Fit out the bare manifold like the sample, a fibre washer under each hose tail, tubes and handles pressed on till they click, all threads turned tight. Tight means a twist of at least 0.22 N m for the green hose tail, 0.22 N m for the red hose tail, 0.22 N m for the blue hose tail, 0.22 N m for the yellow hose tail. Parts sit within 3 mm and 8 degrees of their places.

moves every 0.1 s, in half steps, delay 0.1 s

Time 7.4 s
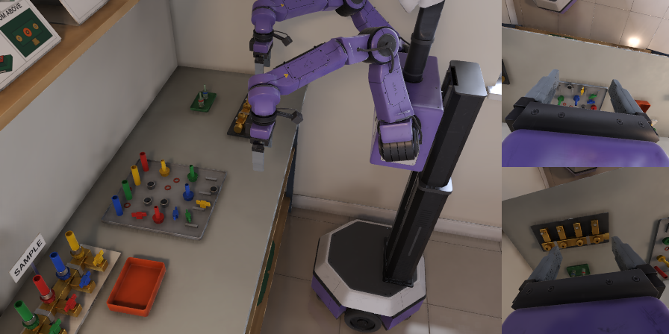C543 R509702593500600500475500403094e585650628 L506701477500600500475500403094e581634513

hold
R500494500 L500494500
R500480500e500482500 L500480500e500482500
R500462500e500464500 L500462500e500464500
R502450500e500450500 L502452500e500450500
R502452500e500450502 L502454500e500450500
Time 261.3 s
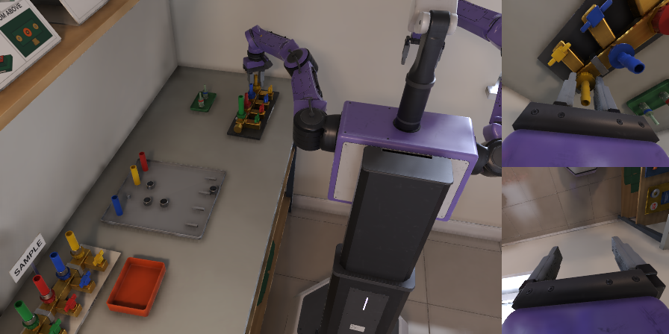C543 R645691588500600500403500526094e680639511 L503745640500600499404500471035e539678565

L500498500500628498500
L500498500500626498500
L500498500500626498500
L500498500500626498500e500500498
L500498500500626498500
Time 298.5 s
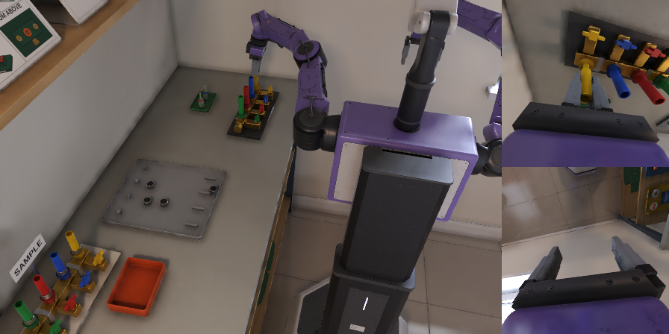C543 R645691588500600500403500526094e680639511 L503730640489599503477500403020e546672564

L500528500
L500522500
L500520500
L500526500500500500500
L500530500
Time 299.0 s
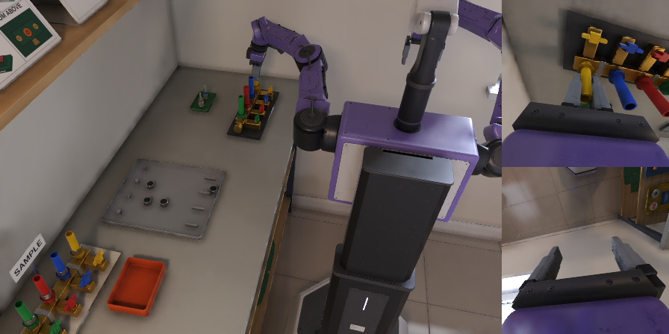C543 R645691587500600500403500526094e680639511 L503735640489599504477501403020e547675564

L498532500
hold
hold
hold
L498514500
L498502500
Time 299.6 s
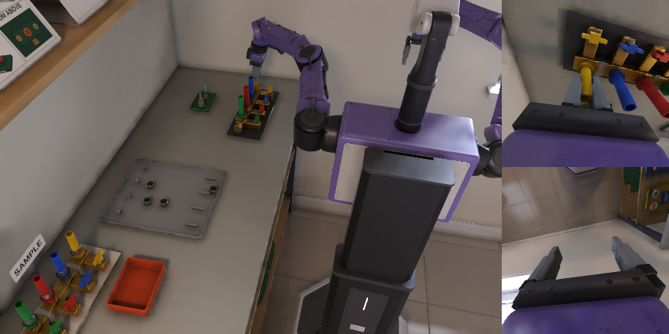C543 R645691587500600500403500526094e680639511 L503735640489599504477501403020e547675564

L500498500
L500494500
hold
hold
hold
L500494500500500502516
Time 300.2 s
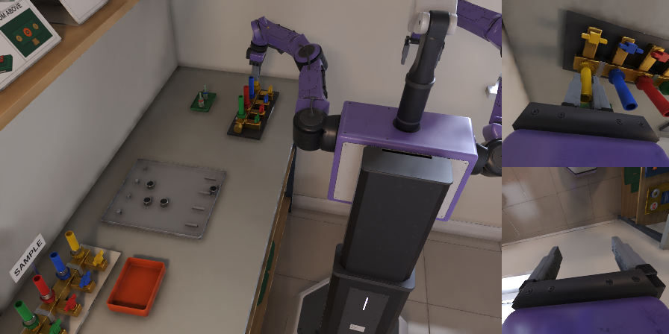C543 R645691588500600500403500526094e680639511 L503735640489599503477500403020e547674564

hold
hold
hold
L500488500
L500466500
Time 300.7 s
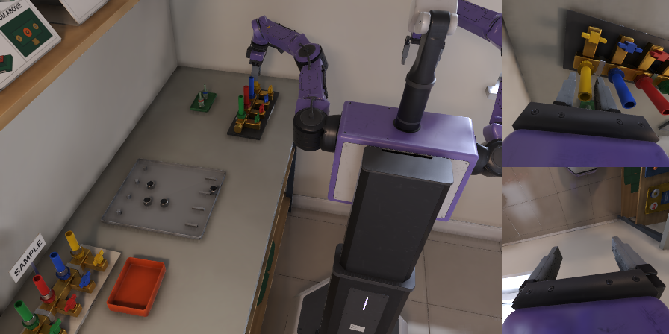C543 R645691587500600500403500526094e680639511 L503734640489599503477500403036e547674564

L500436500
L500412498e488466492
L492406477500498498500e503456485
L472422440500492498500e532446477
L455450403499488496500e554444471
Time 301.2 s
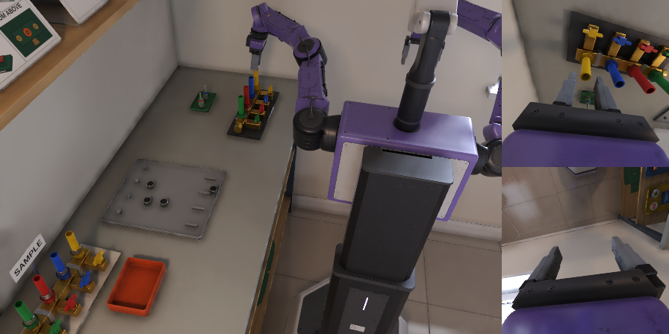C543 R645691588500600500403500526094e680639511 L502720639489599503477500403036e546667562

L446480376499486496500e561452470
L441502361499484496500e557464471
L442516356498484498500e546476477
L443524354498484498504e535484481
L448526355497484496500e524488485
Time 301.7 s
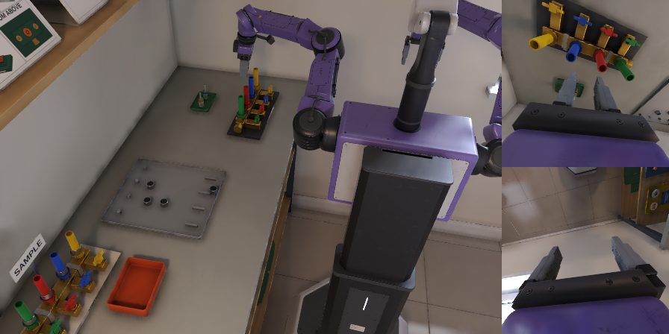C543 R645691587500600500403500526094e680639511 L490715612491600503488502401036e559657556

L451528353497484496500e514490489
L455528352497484496500e505492495
L457528351497484496500e498494498
L459530351497484496500e488496502
L463532352497484496500e479498506
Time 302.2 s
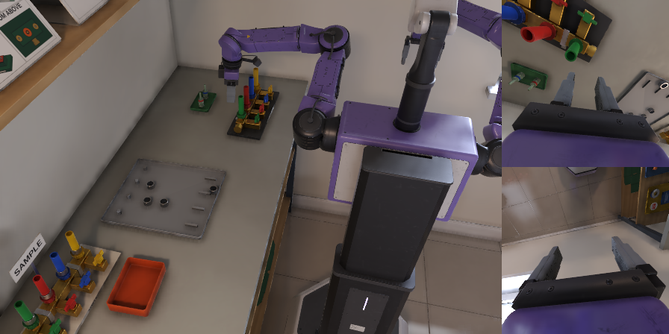C543 R645691588500600500403500526094e680639511 L479721578494600501501501400040e562654553

L465534352500482498500e467498508
L469534351500482498500e458500512
L471536349498484498500e443500513
L475536348497484496500e429502514
L479538347497484496500e417504512
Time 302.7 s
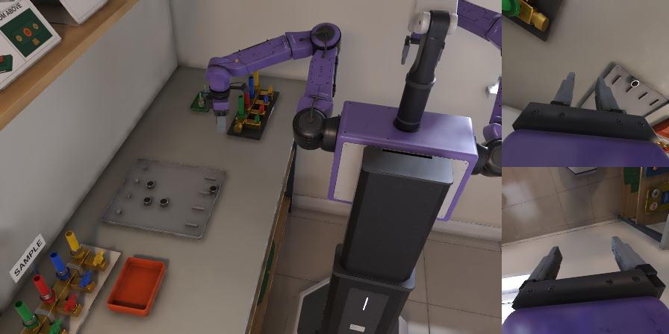C543 R645691588500600500403500526094e680639511 L471728543497600501515502401040e553653555

L482538353500484498500e406508510
L486536362500486498500e401510505
L490532382498488498500e406512500
L492528404498490498500e420512495
L495526430498492500500e436512494
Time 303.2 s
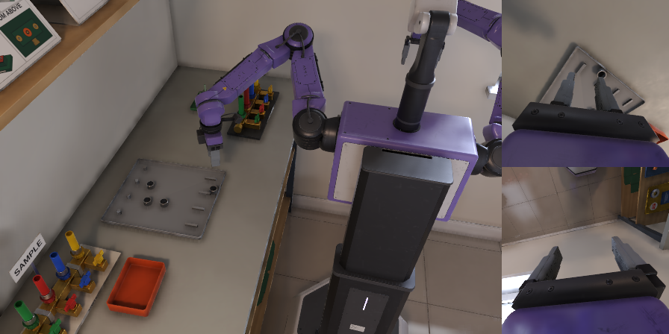C543 R645691587500600500403500526094e680639511 L467736511500600502526502404040e532653556

L497528454
L497524476498498500500
hold
L500504498
hold
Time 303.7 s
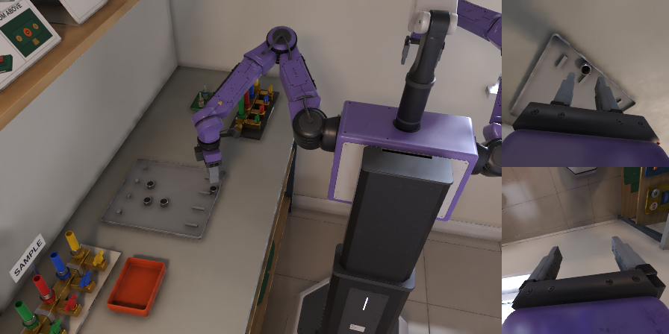C543 R645691588500600500403500526094e680639511 L467742501500600501530501404040e522655555

hold
L500524498
L500548498498498500500
L500562500e473522499
L500558500e476522501
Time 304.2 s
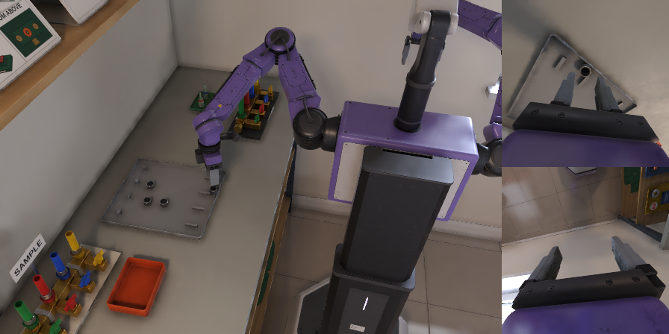C543 R645691587500600500403500526094e680639511 L467746501500600500530500405040e520656555

L500544500e480518500
L500530500
L502518500
L500512500
hold
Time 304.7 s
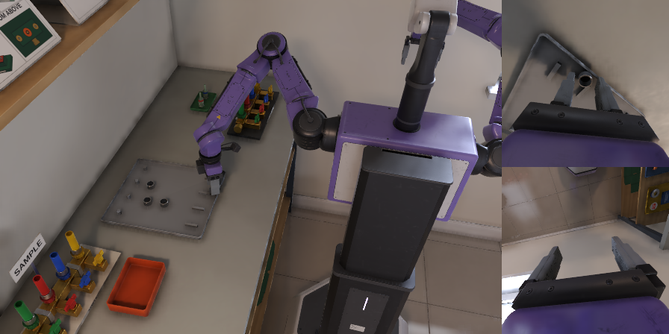C543 R645691588500600500403500526094e680639511 L467756501500600500530500405040e516660555

hold
hold
L502498500500500500460
hold
hold
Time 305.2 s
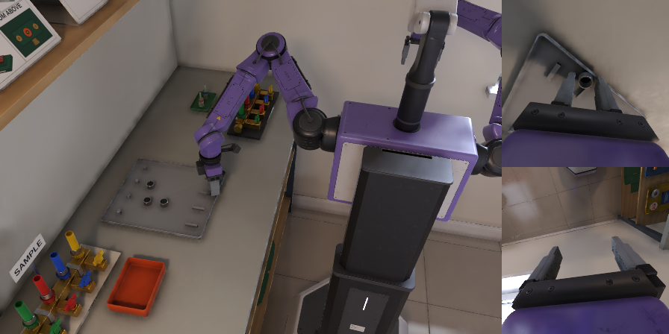C543 R645691588500600500403500526094e680639511 L466757501500600500530500405026e515660555

L500500500
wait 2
L500478500
L501452504
L506428521e554476506
L512418540e575474508
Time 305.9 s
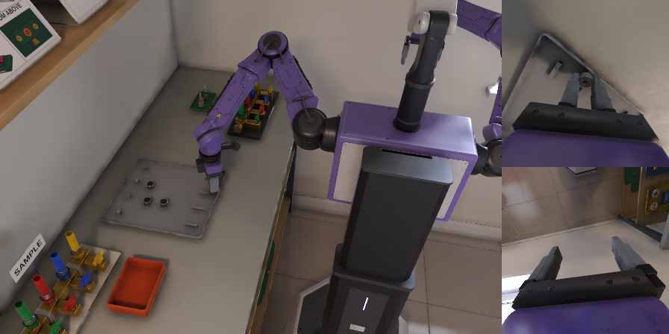C543 R645691588500600500403500526094e680639511 L466753501500600500531500405026e517659555

L519416566e597474508
L525420587e610474501
L527430601e613478495
L529438608502502500500e605480486
L530444612e594484482
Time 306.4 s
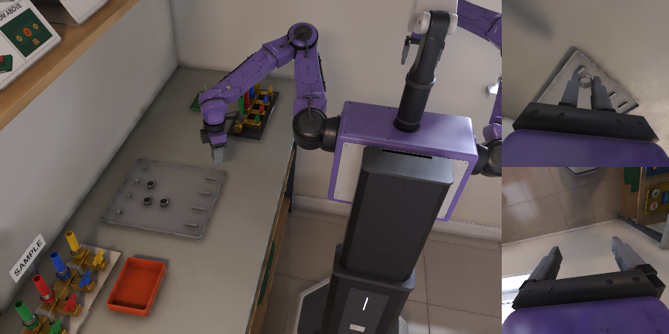C543 R645691588500600500403500526094e680639511 L471734517499600499530500405026e540653557

L529448617e583488478
L529454619e571490478
L531458620e555492477
L531460620e545494481
L532464622e535494483
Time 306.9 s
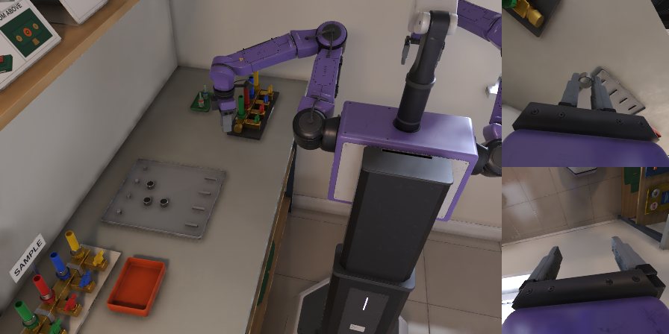C543 R645691588500600500403500526094e680639511 L477722544499600500530500405026e560650552

L532466622e524494487
L532468622e513496491
L531472620e506498497
L530478614e498500500
L525486599502502500500e493502503
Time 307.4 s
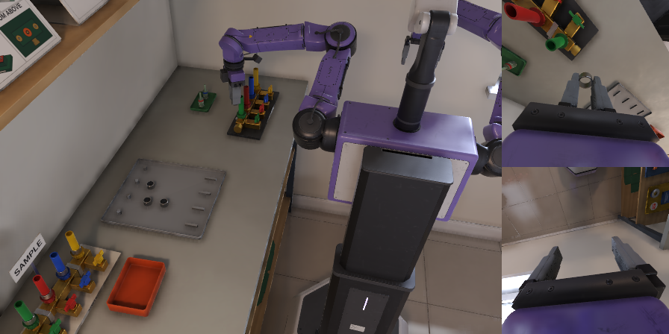C543 R645691588500600500403500526094e680639511 L485714572499600500530500405026e565650549

L520492582e489504506
L515506556
L508516533
L503522514
L501518504
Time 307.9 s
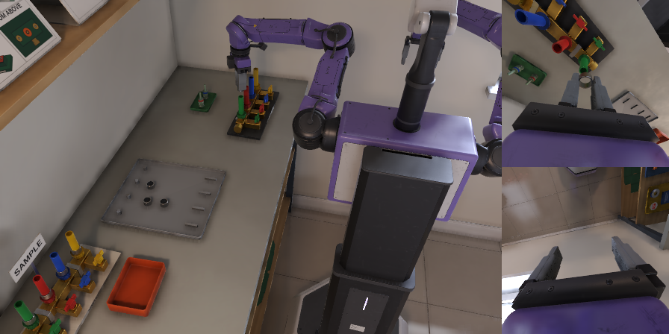C543 R645691588500600500403500526094e680640511 L489714589499600500529500404026e564651551

L500514500
L500512500
hold
hold
hold
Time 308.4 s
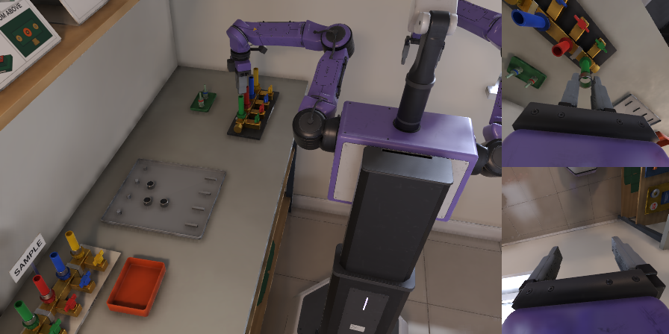C543 R645691588500600500403500526094e680640511 L489717589499600500529501404026e564652551

L500504500
L500508498
L500514498
L500516500
L500516500
L500514500
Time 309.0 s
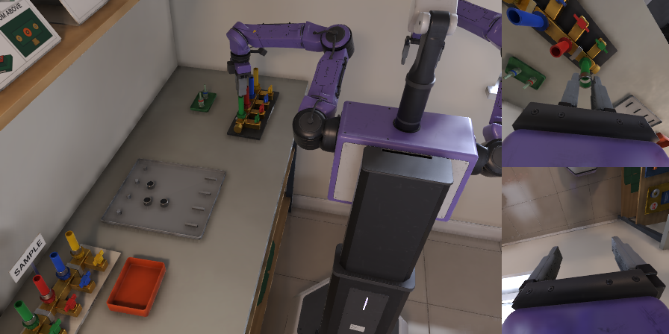C543 R645691588500600500403500526094e680640511 L489719589499600500529501404026e564653552

L500512500e499510506
L500510500e499510506
L500506500e499508504
hold
hold
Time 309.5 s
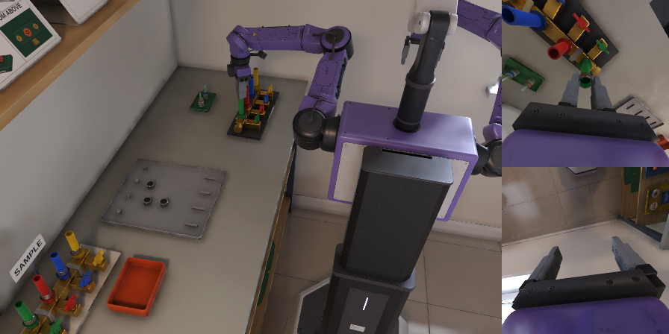C543 R645691588500600500403500526094e680640511 L489722589499600500529500404026e564654553

hold
L500514500
L500530500
L500544500
L500550500
L500554500e499528515
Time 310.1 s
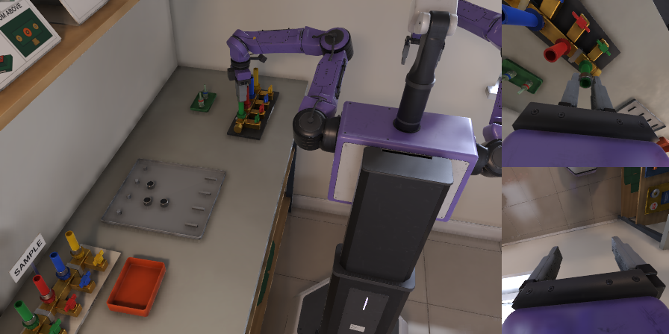C543 R645691588500600500403500526094e679640511 L489727589499600500529500404026e564656554

L500554500e499530515
L500546500500500500500e498526513
L500534500
L502522498
L502512500
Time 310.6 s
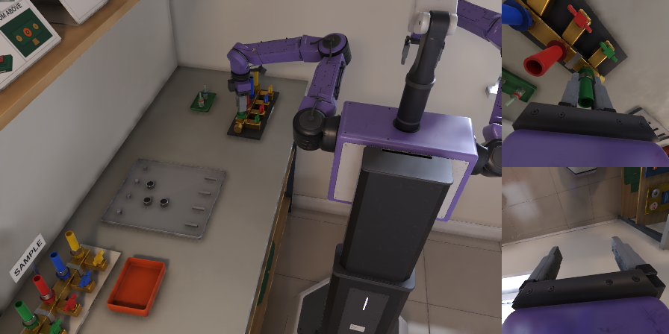C543 R645691588500600500403500526094e680640511 L489738589499600500529500404026e563662557

L500506500
hold
hold
hold
L500498500500500500513
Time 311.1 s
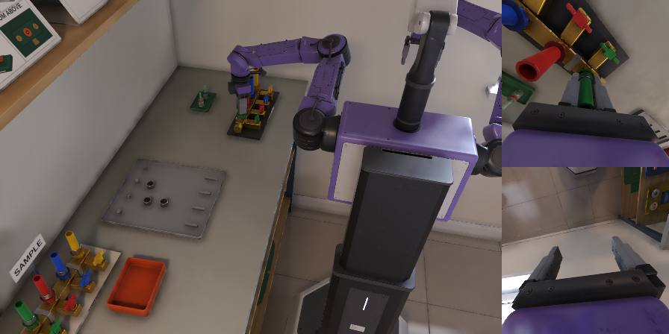C543 R645691588500600500403500526094e680640511 L489740589499600500529500404026e563663557

hold
hold
hold
L500488500
L500466498
L500436498e502472487
